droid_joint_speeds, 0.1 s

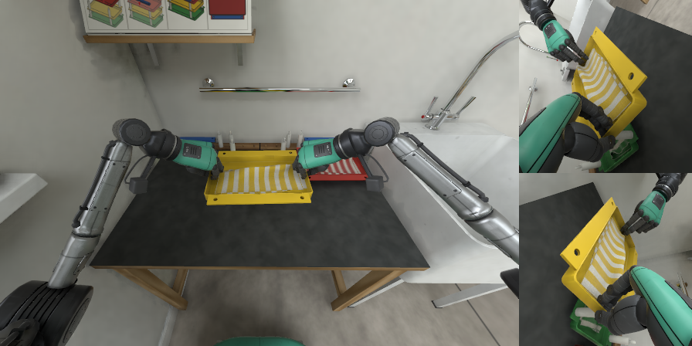R joints 52 47 -36 108 78 -69 -57, 546 -132 155, 43 1 -90, 2 100 2, 0, tips 15 36 125, 26 48 125, 6 50 125, -10 43 56, -22 42 51. L joints 39 26 -13 110 61 -90 -64, 539 145 155, 42 1 -91, -3 100 0, 0, tips 16 -39 124, 24 -52 125, 8 -52 125, -10 -43 56, -22 -41 51. Torso joints 199. Base. Head 0 33. Camera 168 1 511, 73 0 -69, 0 -100 0

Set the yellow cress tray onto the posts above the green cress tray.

[0.01, -0.02, -0.01, -0.03, 0.00, 0.00, -0.01, 1.00, 0.000, 0.000, 0.000, 0.000, 0.000, 0.000, 0.000, 0.000, 0.000, 0.000, 0.000, 0.000, 0.000, 0.000, 0.000, 0.01, -0.01, -0.01, -0.03, 0.00, 0.00, -0.01, 0.99, 0.015, -0.005, -0.003, 0.008, -0.010, 0.012, 0.000, 0.011, -0.003, 0.000, 0.000, 0.000, 0.000, 0.000, 0.000, 0.000, 0.019, -0.001, 0.00, 0.00, 0.00]
